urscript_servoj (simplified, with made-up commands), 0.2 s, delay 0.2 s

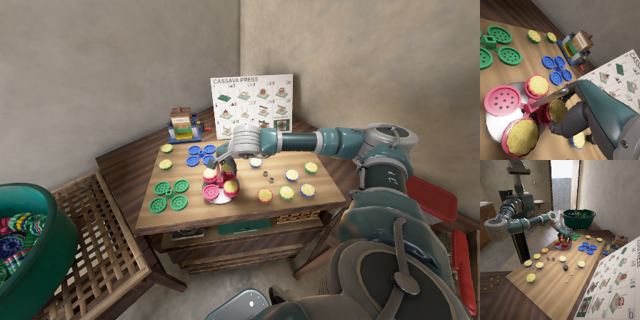R joints 77 66 -84 125 -130 69 -127, 502 -194 92, 1 -10 -100, 98 17 0, 47, tips 15 15 124, 24 77 125, 7 78 125, -10 43 56, -22 42 51. Torso joints 682. Base. Head -28 46. Camera 124 -42 555, 61 -32 -72, -47 -88 0
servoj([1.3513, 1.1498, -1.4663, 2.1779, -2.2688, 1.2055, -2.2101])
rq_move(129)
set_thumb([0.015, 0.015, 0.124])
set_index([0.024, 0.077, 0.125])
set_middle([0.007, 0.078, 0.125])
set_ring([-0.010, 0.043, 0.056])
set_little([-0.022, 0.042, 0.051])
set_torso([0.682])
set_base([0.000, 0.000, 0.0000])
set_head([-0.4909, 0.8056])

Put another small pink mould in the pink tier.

servoj([1.3506, 1.1499, -1.5092, 2.1780, -2.3030, 1.1787, -2.1850])
rq_move(169)
set_thumb([0.015, 0.030, 0.122])
set_index([0.023, 0.069, 0.124])
set_middle([0.006, 0.069, 0.123])
set_little([-0.021, 0.042, 0.051])
set_base([0.000, 0.000, 0.0001])
set_head([-0.4899, 0.8057])
